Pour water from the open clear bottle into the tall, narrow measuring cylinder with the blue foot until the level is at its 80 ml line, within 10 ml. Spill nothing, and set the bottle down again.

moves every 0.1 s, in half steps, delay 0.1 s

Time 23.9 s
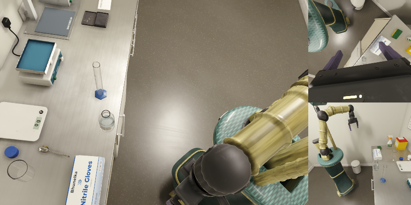C561 R543649270500600500426500433110e605594317

hold
R499504504498502500500
R498512510496506501500
R497526522489512504500
R495540536482520506500
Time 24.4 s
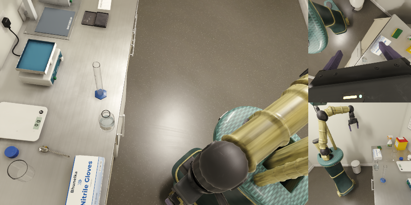C561 R542651271500600497424498435110e606594318

R492552547478526508500
R489556551478528510500
R487560550476530509500
R487558550476530507500
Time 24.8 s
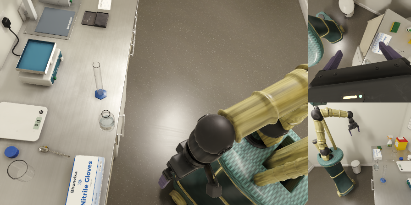C561 R540662281492598482413484453110e613591325

R485558552476530507500
R483560552476528509500
R483558550476528509500
R483558552476530509500
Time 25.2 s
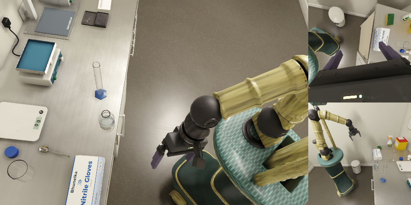C561 R537675292480593467407472476110e617589330

R481558553476530507500
R481558553478528508500
R479558551478528508500
R479556549478528508500
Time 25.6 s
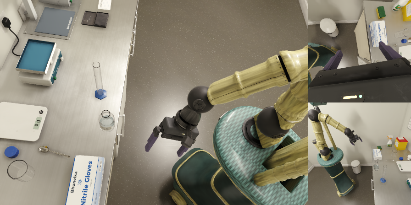C561 R533688303467584458407465503110e615590334

R479552549478528510500e453514537
R478550546478526510500e449518548
R476552548478526508500
R474552548476528507500
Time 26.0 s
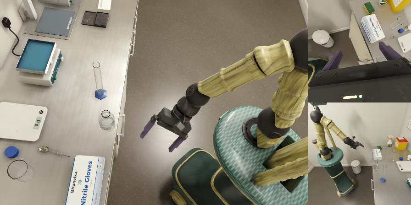C561 R528700314453574452412462528110e605593341

R471552549476530509500
R469554551476530509500
R469552551478530510500
R467552550478530510500
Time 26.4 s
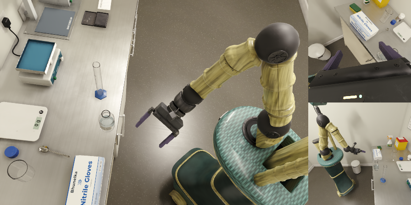C561 R523710323440564451421464549110e590601350

R465550548476530509500
R465550550476530509500
R465550550476530509500
R463550547476528509500
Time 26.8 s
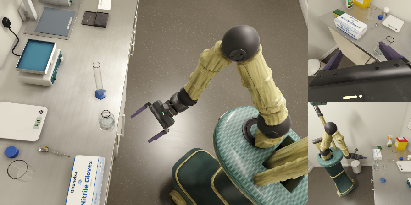C561 R514722335424549457439471574110e574614360

R462546545476528507500
R460546543476530507500
R458544542476530509500
R456544542478530510500
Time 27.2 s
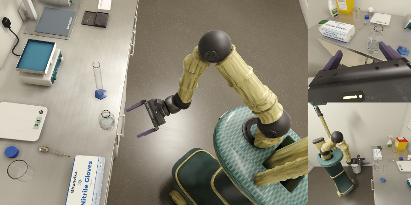C561 R506733345414538467458483589110e564630370

R457540540478528508500
R462536533480526508500
R469528528482522506500
R478518516489514504500
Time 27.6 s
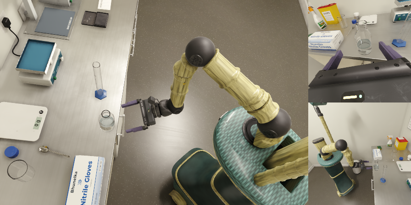C561 R497741353406528480478496597110e558646377

R489508506495506503500
R496502501498502502500
hold
hold
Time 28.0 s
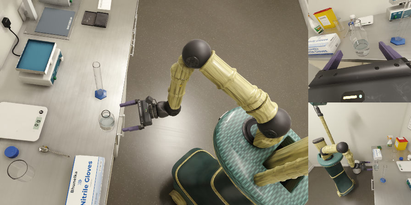C561 R495743355405526483483500598110e556651379

R502500500
R494502499
R476508497
R458512493
R445516490
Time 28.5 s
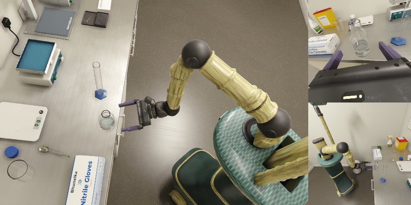C561 R492744355405525483483500598110e556652378

R441518490500500500492
R442516492
R447514491500500500491
R453514492
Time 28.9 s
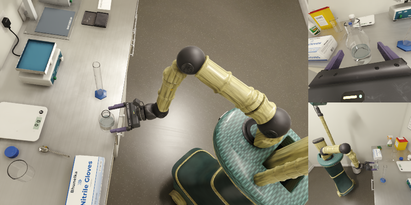C561 R480747353405525483482500598102e552657375

R460512494
R471508494
R482502496
R494500499
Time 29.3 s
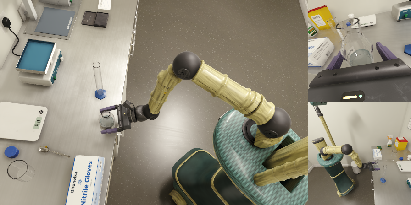C561 R472750352405525483482500598095e550661373

hold
R500500500500500500466
hold
hold
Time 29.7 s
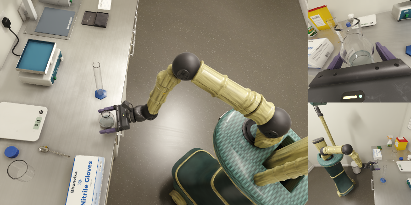C561 R470750351405525483482500598092e550661372

hold
hold
hold
R502490502
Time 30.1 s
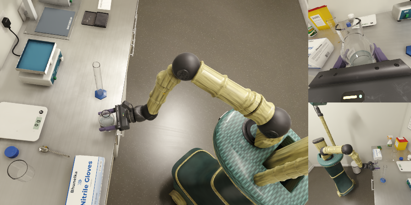C561 R470750351405525483482500598067e550661372

R503476505500502498500
R509450514502502500500
R517432526506502501500
R525420546516502501500
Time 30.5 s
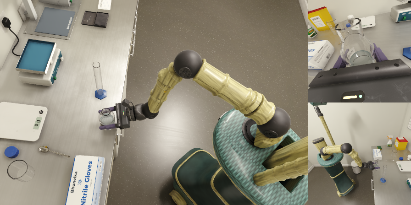C561 R471746352405526484483500599067e551656373

R530420562522502503500
R534426573526502501500
R534434581530502502500
R529438586533502501500
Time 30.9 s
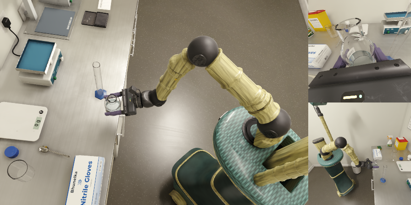C561 R477730365404527489485485598067e560640374

R526444591535502499500
R518448590537500498500
R510452590537500498500
R500456586538498496500
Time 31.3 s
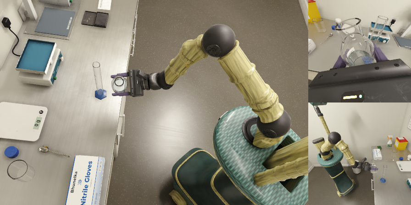C561 R483718384404529498486460591067e568628375

R492460576538496496500
R484462568538494494500
R474468566536494493500
R464472562536492493500e491506494
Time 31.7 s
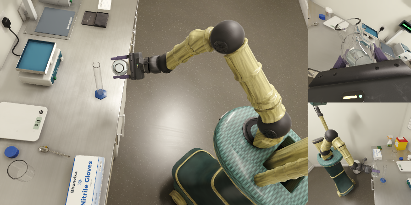C561 R481709400405532503481437576067e572624375

R456476552536490493500
R447476540534488493500
R442480533534486493500
R441486520530486494500
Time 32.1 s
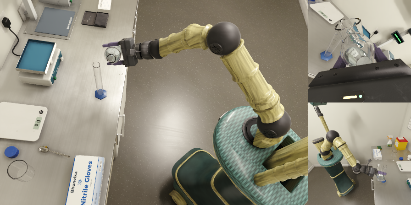C561 R471704412407536505472421555067e569627375

R440488512528486496500
R449494501521488496500
R460496496517490497500
R475498495511494498500
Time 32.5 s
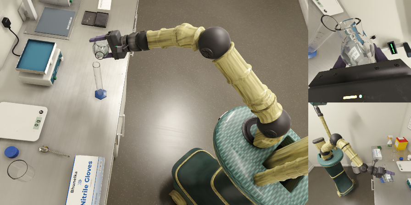C561 R459702416408539503464413535067e564633376

R486498497
R495498497502498500500
hold
hold
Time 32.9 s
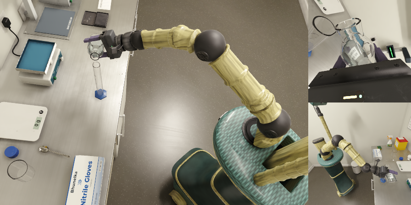C561 R455702415408540503463412530067e562636376

hold
hold
hold
R504496499
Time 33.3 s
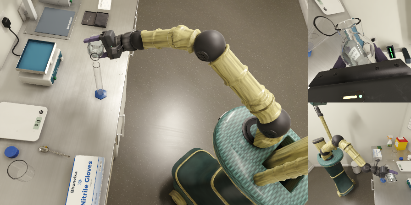C561 R455703415408540502462412529067e562636376

hold
R502496500
R498498498
hold
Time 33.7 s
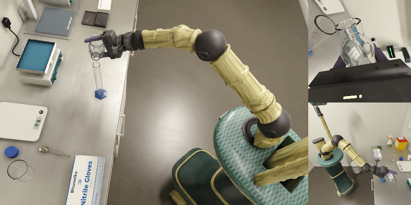C561 R455702415408540502463412529067e563636376

hold
hold
hold
hold
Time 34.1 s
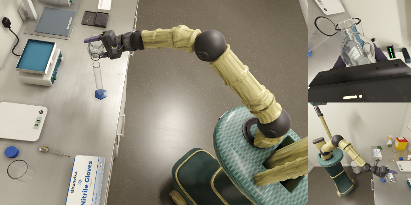C561 R455702415408540502462412529067e562636376

R502496500
R504496503
hold
hold
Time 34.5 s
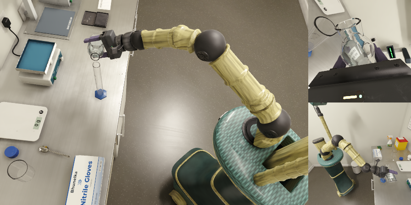C561 R455702415408540502462412529067e563636376

hold
hold
hold
hold
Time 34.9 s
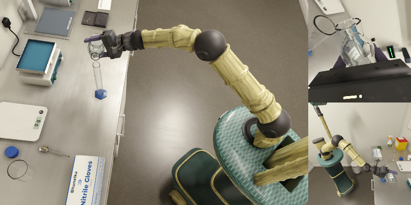C561 R455702415408540502463412529067e563636376

hold
hold
R502498502
R501498504
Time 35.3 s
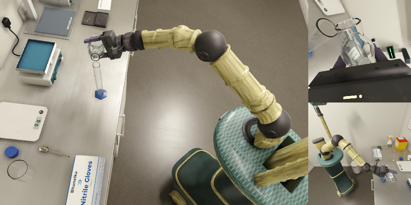C561 R455702414408540502462412529067e563636375

hold
hold
hold
hold
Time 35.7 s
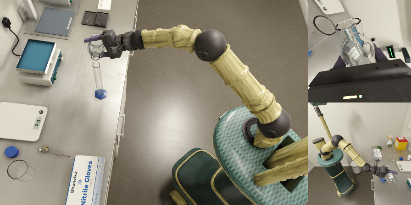C561 R455702415408540502463412529067e563636376

hold
hold
hold
hold
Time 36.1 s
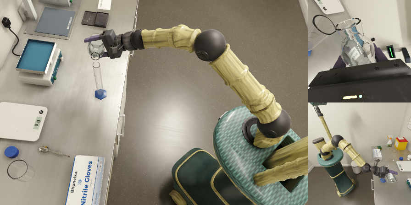C561 R455702415408540502463412529067e563636376

hold
hold
R503496495
hold
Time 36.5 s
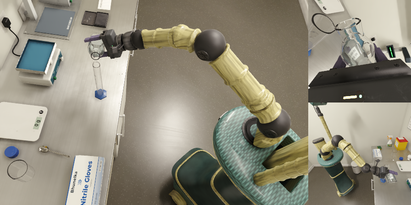C561 R455702416408540503463412529067e563636376

R499498496
R499496496
hold
hold
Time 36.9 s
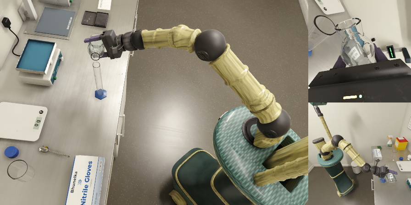C561 R455702415408540502462412529067e563636376

hold
hold
hold
R504498503
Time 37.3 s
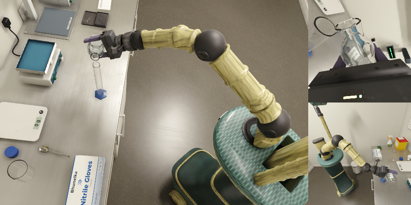C561 R455702415408540502462412529067e562636376

hold
hold
R503494496
hold
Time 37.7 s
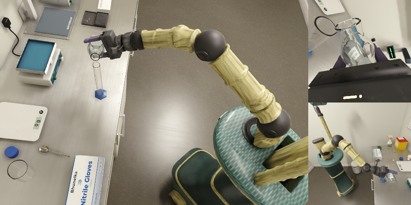C561 R455702414408540502462412529067e563636375

R501498504
hold
hold
R502498500
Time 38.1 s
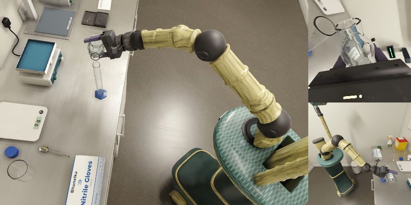C561 R455702415408540502463412529067e563636376

hold
R502498498
R501496496502500500500
R501496496506500499500
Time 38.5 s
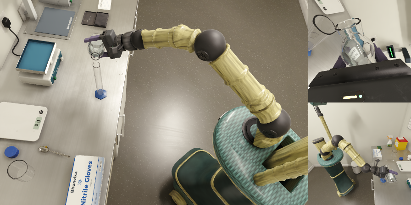C561 R455702415408540502462412529067e563636376

R500496498508500500500
R500494500508500502500
R502492498510500502500
R502494500512500501500
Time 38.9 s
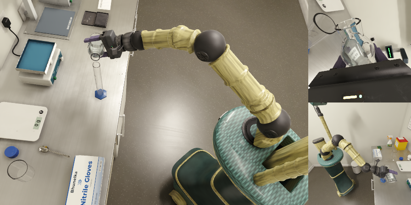C561 R455702415408539504463411525067e562636375

R498496498512500501500
R498496498512500502500
R500494498512500502500
R502494500512500501500
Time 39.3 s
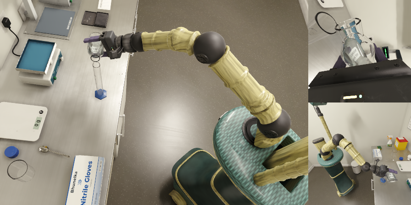C561 R455702415408538507463409518067e561635372

R502492500512500501500
R502492498512500502500
R502490498510500502500
R504492503508500500500
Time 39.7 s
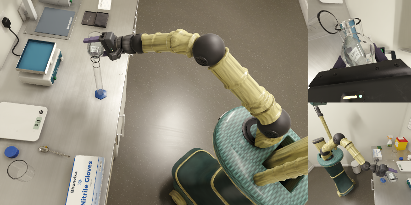C561 R455701415407536511465407509067e560635370

R502492498508500500500
R503492495506500501500
R500492498506500501500
R501496506506502501500
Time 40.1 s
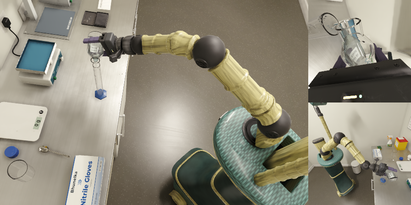C561 R455699414407535512465406503067e560634367

R503494507506502501500
R504494501504500501500
R502494498504500501500
R500496498504500499500
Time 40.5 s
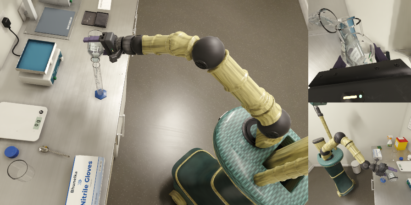C561 R455699415407534515466406500067e560634367

R500496498
R500494498502500500500
R500496498504500501500
R500496498
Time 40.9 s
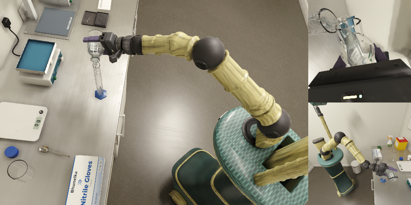C561 R455698415407534515466406498067e559634366

hold
R504494499502500500500
hold
R501496496504498501500
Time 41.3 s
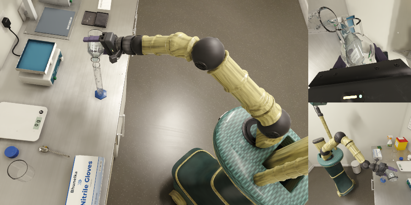C561 R455698416407533516466406497067e559634365

hold
R498496498502500500500
R500494498502500500500
R500494498504500501500
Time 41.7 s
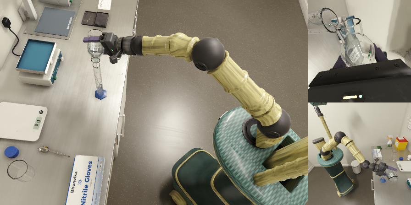C561 R455698415407533516466406495067e559634365

R502494500504500501500
hold
R503494496504500501500
R502494498
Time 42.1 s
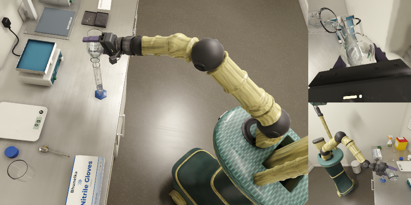C561 R455697415407532517466406493067e559633364

R502496502502500500500
R503496507504500501500
hold
R502496498
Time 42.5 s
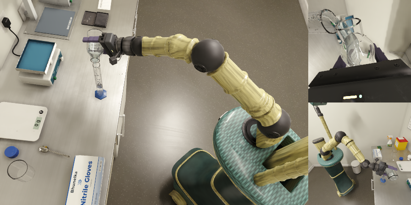C561 R455697415407531517467406490067e559633363

R500496498504500499500
hold
R502494498504500501500
R501494496
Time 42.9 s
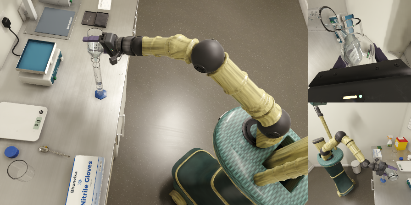C561 R455696415407531518467407488067e559633363

R501496496502500500500
R500496498502500500500
R500496498502500500500
R500496498502500500500
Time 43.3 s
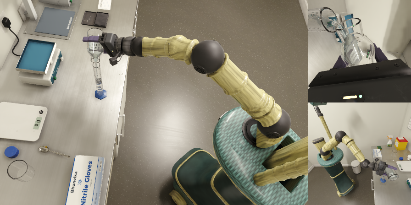C561 R455696415407530519467407487067e558633362

hold
R502496500502500500500
hold
R502496500502500500500
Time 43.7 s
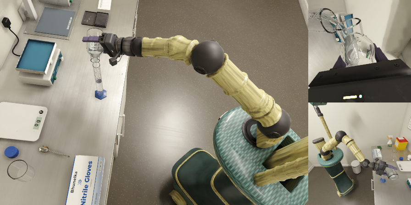C561 R455695415406530519467407485067e558633361

hold
R502496498502500500500
hold
R502498498
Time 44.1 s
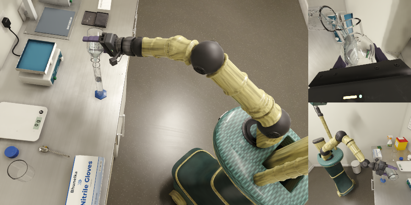C561 R455695415406529520468407484067e558633361

R498500500
R498502500496500499500
R500502498492500498500
R502504500490500498500
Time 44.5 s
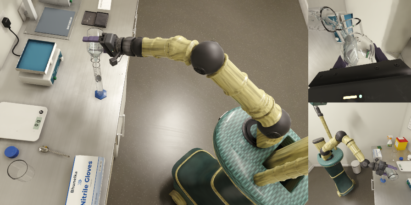C561 R455695415406529519468407484067e558633361

R502506502488500499500
R502506500486500499500
R504506503486502499500
R502506500484500499500
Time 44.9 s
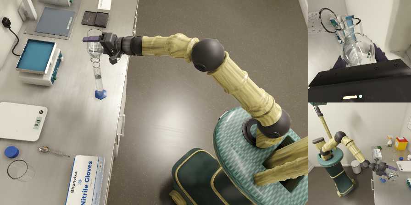C561 R455697415407532517467406492067e559633364

R502510500482500496500
R502510502482500496500
R502508502480500498500
R502506502478500499500
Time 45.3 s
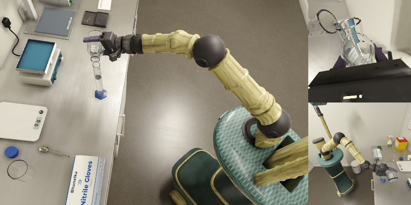C561 R455700415407536512465407506067e560634369

R502504502476500497500
R500504500478500497500
R502502498482500498500
R502502498486500499500
